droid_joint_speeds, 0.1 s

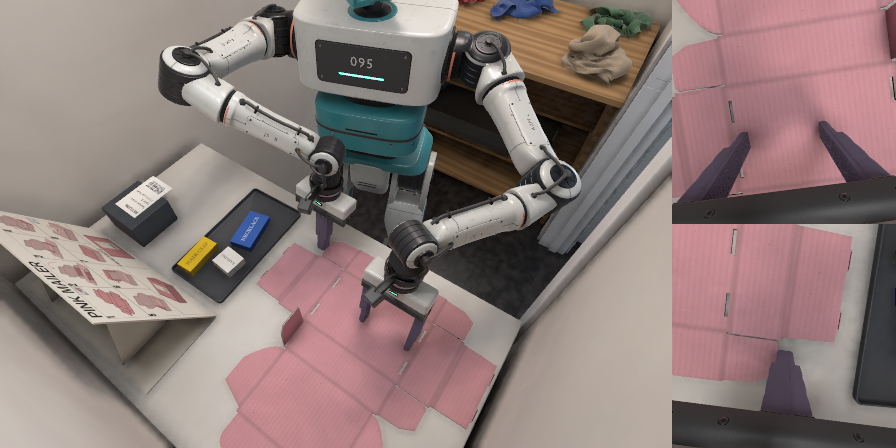R joints 103 11 -114 107 89 -70 113, 393 -19 14, 13 -5 -99, -31 -95 1, 0. L joints 71 34 -71 86 68 -87 30, 558 174 17, 18 -6 -98, -31 -95 0, 95. Torso joints 359. Base. Camera 881 198 800, -56 -21 -80, -31 95 -3

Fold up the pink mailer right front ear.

[0.04, 0.01, 0.05, 0.02, 0.05, -0.04, 0.00, 1.00, 0.00, 0.01, 0.00, 0.02, 0.00, 0.00, 0.01, 0.26, 0.000, 0.000, 0.000, 0.00]
